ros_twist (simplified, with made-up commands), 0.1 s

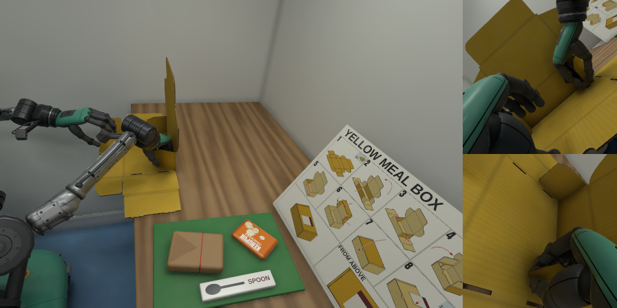R 601 26 818, 18 -3 -98, 33 94 4, 0, tips 16 44 121, 21 58 125, 5 53 123, -12 54 122, -23 54 109. L 455 150 855, 67 -13 -73, -69 25 -68, 58, tips 15 -10 125, 21 -83 126, 4 -84 125, -12 -83 121, -28 -85 109. Base. Camera 500 -640 1350, 39 72 -58, 91 -39 13

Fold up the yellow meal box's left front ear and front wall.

right_twist: {linear: {x: 0.000, y: 0.000, z: 0.000}, angular: {x: 0.00, y: 0.00, z: 0.00}}
right_gripper: {position: 0.000}
right_thumb: {thumb_x: 0.000, thumb_y: 0.000, thumb_z: 0.000}
right_index: {index_x: 0.000, index_y: 0.000, index_z: 0.000}
right_middle: {middle_x: 0.000, middle_y: 0.000, middle_z: 0.000}
right_ring: {ring_x: 0.000, ring_y: 0.000, ring_z: 0.000}
right_little: {little_x: 0.000, little_y: 0.000, little_z: 0.000}
left_twist: {linear: {x: -0.064, y: 0.013, z: -0.085}, angular: {x: -0.03, y: -0.16, z: 0.04}}
left_gripper: {position: 0.051}
left_thumb: {thumb_x: -0.010, thumb_y: 0.117, thumb_z: 0.010}
left_index: {index_x: 0.000, index_y: -0.045, index_z: -0.001}
left_middle: {middle_x: 0.000, middle_y: -0.010, middle_z: 0.000}
left_ring: {ring_x: 0.000, ring_y: 0.000, ring_z: 0.000}
left_little: {little_x: 0.000, little_y: 0.000, little_z: 0.000}
cmd_vel: {linear: {x: 0.000, y: 0.000}, angular: {z: 0.00}}
